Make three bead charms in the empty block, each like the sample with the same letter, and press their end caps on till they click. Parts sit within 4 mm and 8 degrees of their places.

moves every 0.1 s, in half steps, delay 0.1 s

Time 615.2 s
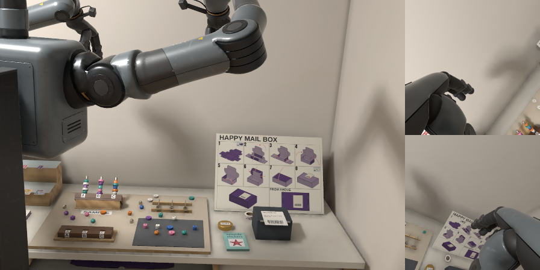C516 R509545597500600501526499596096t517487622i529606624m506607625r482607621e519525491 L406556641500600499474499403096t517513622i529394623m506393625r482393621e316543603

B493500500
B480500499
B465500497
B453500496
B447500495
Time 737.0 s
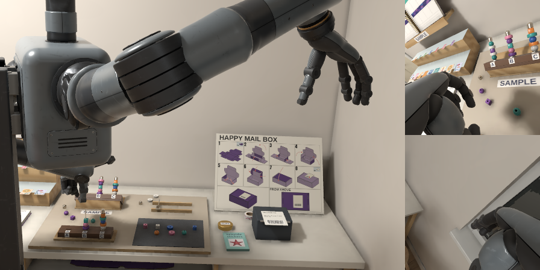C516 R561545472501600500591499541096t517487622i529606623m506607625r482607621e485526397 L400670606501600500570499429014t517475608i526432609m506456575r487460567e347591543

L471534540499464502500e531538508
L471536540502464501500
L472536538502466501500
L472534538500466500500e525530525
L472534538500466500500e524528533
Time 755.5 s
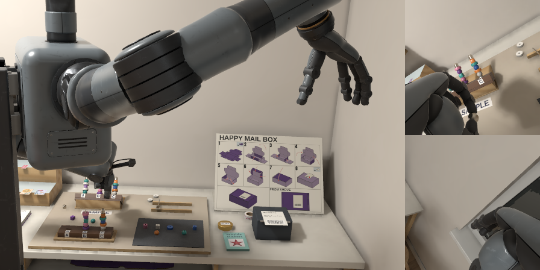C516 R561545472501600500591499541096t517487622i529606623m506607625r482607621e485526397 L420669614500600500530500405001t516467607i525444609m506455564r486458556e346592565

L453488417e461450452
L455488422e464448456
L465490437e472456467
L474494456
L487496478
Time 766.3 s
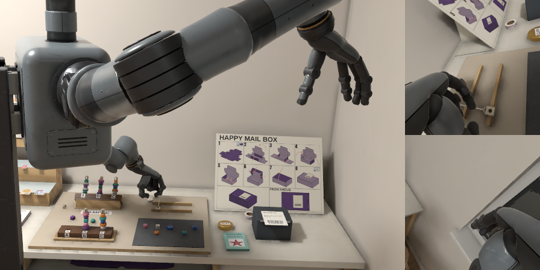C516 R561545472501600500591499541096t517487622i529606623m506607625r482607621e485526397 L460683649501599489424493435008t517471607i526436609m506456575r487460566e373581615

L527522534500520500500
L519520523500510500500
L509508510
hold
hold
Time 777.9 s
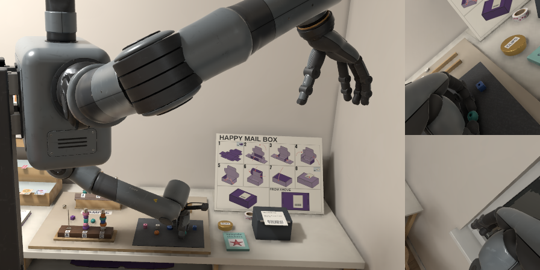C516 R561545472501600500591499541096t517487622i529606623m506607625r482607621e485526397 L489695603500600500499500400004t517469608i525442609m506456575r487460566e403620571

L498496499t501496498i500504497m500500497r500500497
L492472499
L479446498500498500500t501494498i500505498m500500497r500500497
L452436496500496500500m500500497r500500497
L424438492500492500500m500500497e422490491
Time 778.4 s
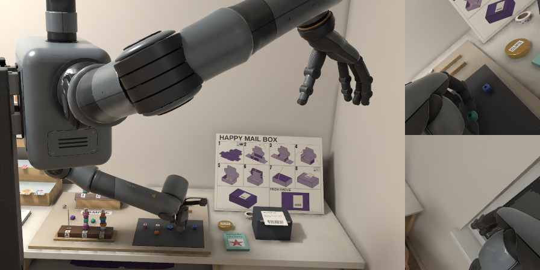C516 R561545472501600500591499541096t517487622i529606623m506607625r482607621e485526397 L486687602500600500500500400003t517469607i525443608m506456571r487459563e396620569

L405450491500490500500i500505498m500500497r500500497e410484488
L399462490500492500500t501494498m500500497e409476481
L396468491499492502500i499506498m500500497r500499497e407468479
L394470491499490502500e408462477
L397470489500490500500m500500497r500499498e411456476
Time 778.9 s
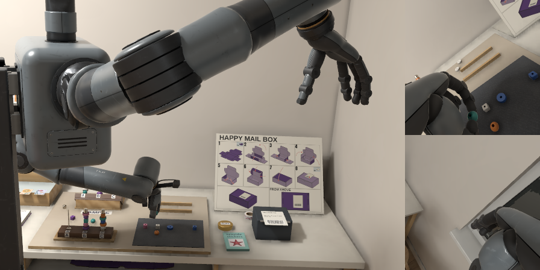C516 R561545472501600500591499541096t517487622i529606623m506607625r482607621e485526397 L460675600500600500508500400002t517468607i525443609m506456566r487459559e371612564

L397470489502490501500e411446474
L397470489501490503500e416438473
L395470489499490502500m500499499r500499499e418430474
L396470491500492500500e420420473
L398470492500492500500e425410473
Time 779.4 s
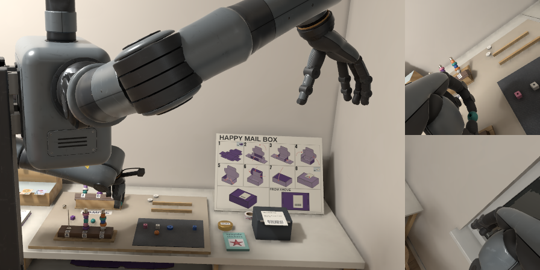C516 R561545472501600500591499541096t517487622i529606623m506607625r482607621e485526397 L431666597500600500517500401003t517468607i525443609m506456564r486458557e347594557

L397470489500490500500e434402472
L401474489500490500500e441396492
L422486491500492500500e457402571
L442498494499494502500e482416639
L449504497499494502500e508426654
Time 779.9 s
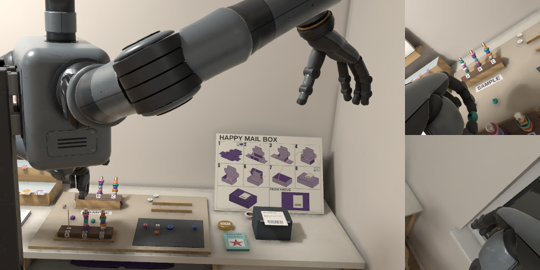C516 R561545471501600500591499541096t517487622i529606623m506607625r482607621e485526397 L406660594501600500524500403003t516468607i525443609m506455563r486457556e334567569

L451506500499492502500e524436630
L460518499499494502500e525468579
L474534496499494502500e510504523
L486530497
L494512498
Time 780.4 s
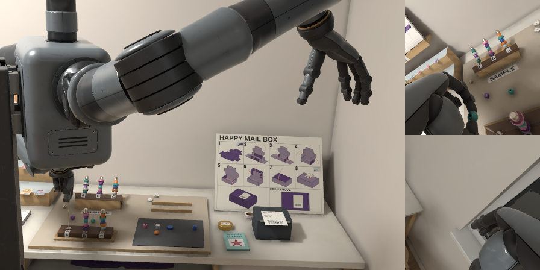C516 R561545472501600500591499541096t517487622i529606623m506607625r482607621e485526397 L396665594500600500530500405003t516468607i525443609m506455563r486457556e337561586

hold
hold
hold
hold
L503516499
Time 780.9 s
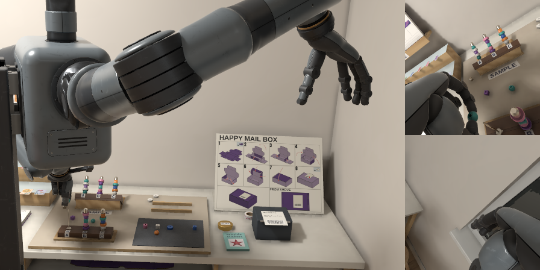C516 R561545472501600500591499541096t517487622i529606623m506607625r482607621e485526397 L396666594500600500530500405003t516468607i525443609m506455563r486457556e337561586

L504532500
L504530501
L502524501
L500522500
L500524500
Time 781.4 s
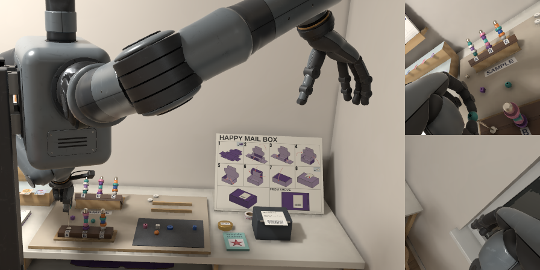C516 R561545472501600500591499541096t517487622i529606623m506607625r482607621e485526397 L396672594500600500530500405003t516468607i525443609m506455563r486457556e338567584

L498540499e509528499
L500556500t502496499i500504498e514540497
L501558503t501499499i500502499e514542492
L502550501t500501500i500499500e512536492
L500528500t500501500i500499500
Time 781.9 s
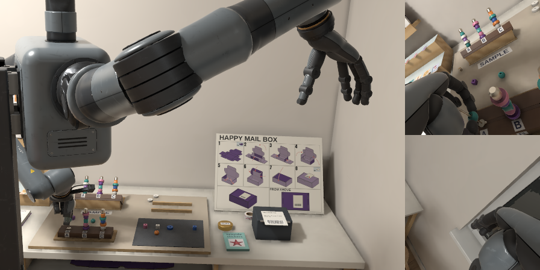C516 R561545472501600500591499541096t517487622i529606623m506607625r482607621e485526397 L396685594500600500530500405004t517469607i525443609m506455563r486457556e341577582

Lt500501500i500498500
Lt500503500i500498500
Lt500505501i501494500m500500502r500501502
Lt500504500m500501506r500501505
Lt501500500m500502507r500502506
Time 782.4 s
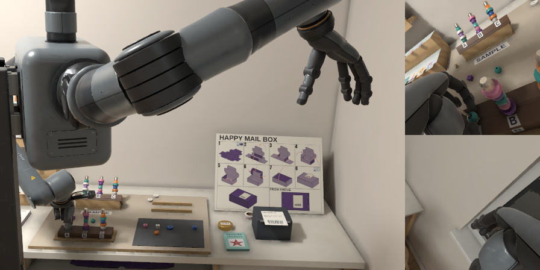C516 R561545472501600500591499541096t517487622i529606623m506607625r482607621e485526397 L396687594500600500530500405011t516473608i525438609m506455564r487458557e342578582

L500496500m500501507r500502506
L500474500m500500506r500501505
L500448500t500502500i500497500r500500504
L498424499t500505500i501495500e483444515
L499408502e486432520
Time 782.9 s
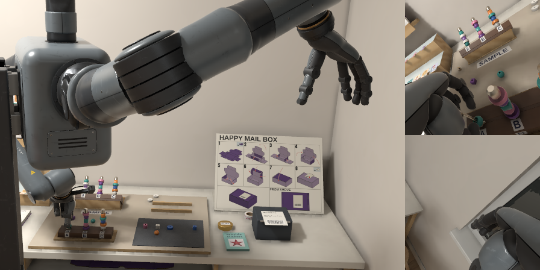C516 R561545472501600500591499541096t517487622i529606623m506607625r482607621e485526397 L396679594500600500530500405012t517474607i526434609m506457574r487460566e339570584

L510404513e490430524
L521414528500498500500t500501500e501444526
L539446550500494500500e508480524
L553480568500492500500e518522524
L560506577502492501500e525550525
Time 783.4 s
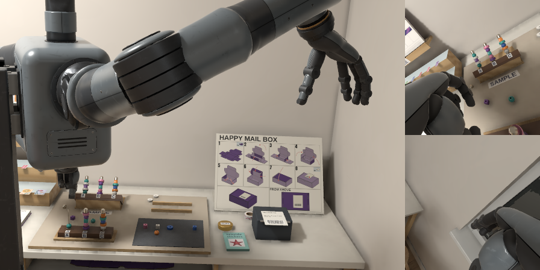C516 R561545472501600500591499541096t517487622i529606623m506607625r482607621e485526397 L402659602500600499533499405018t517478607i526430609m506457574r487460566e340561591

L559522579502492501500e535562527
L557530578500490500500e539564526
L560530577500492500500e545562526
L560528577500492500500e549558528
L558530577500492500500e552554527
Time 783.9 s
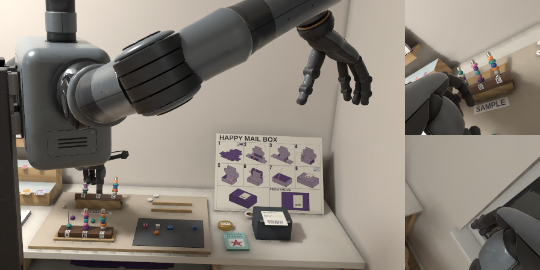C516 R561545472501600500591499541096t517487622i529606623m506607625r482607621e485526397 L419666623500600500540500408018t517478607i526430609m506457574r487460566e351578598

L558530577501492498500e557552525
L558528577503492499500e561548524
L558530577502492501500e566546524
L558530577500492500500e568542523
L558528577501492498500e571536521
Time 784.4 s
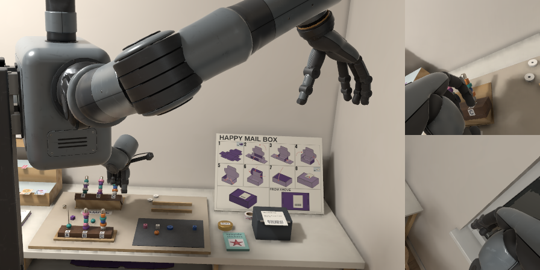C516 R561545472501600500591499541096t517487622i529606623m506607625r482607621e485526397 L435675645500600500548500412018t517478607i526430609m506457574r487460566e368591605

L558528577501492498500
L557528578500492500500
L558530577502492501500
L558532577503492499500
L554534571501490498500
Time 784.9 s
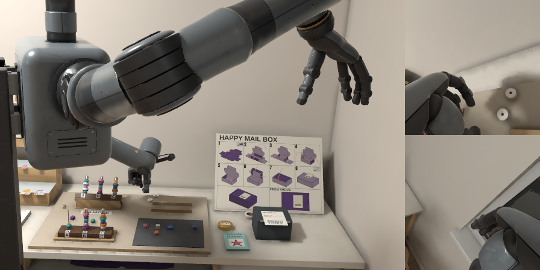C516 R561545472501600500591499541096t517487622i529606623m506607625r482607621e485526397 L450683666500600500554500416018t517478607i526430609m506457574r487460566e392599609

L539532554
L525528534502498501500
L511518515
hold
hold
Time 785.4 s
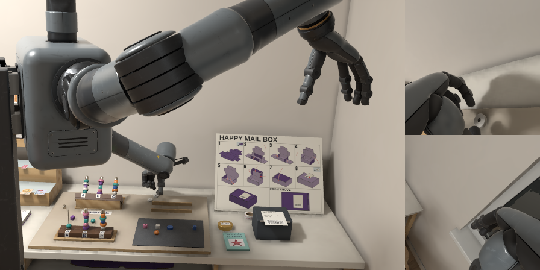C516 R561545472501600500591499541096t517487622i529606623m506607625r482607621e485526397 L459690676499600500558500418018t517478607i526430609m506457574r487460566e407602609

hold
hold
hold
L499512502
L499526502
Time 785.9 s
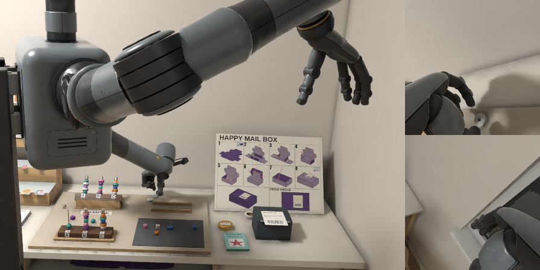C516 R561545472501600500591499541096t517487622i529606623m506607625r482607621e485526397 L458691676500600500558500418018t517478607i526430609m506457574r487460566e407602609

L500528500
L500522500
L500512500
hold
hold
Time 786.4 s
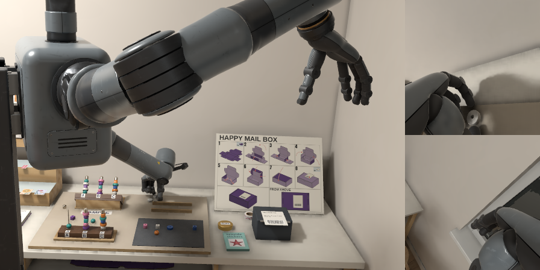C516 R561545472501600500591499541096t517487622i529606623m506607625r482607621e485526397 L458695676500600500558500418017t517477607i526431609m506457574r487460566e411603607

Li500499500
Lt500498500i500502500
Lt500495500i500504500
L501502498
L500500500i499504501
L498500499i499504501
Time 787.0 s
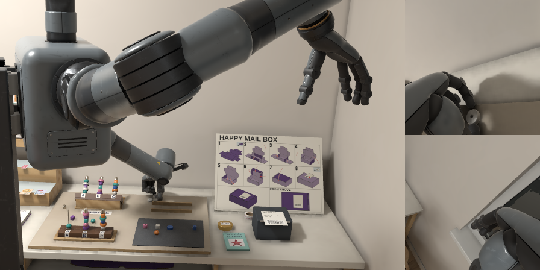C516 R561545472501600500591499541096t517487622i529606623m506607625r482607621e485526397 L458695676500600500558500418011t517473607i526434608m506457574r487460566e411603607

Lt500498500i499504500
Lt500498500i500505500
Lt500497500i500505500
Lt500500499i500501500
Lt501498499i500502498m500500498r500500498
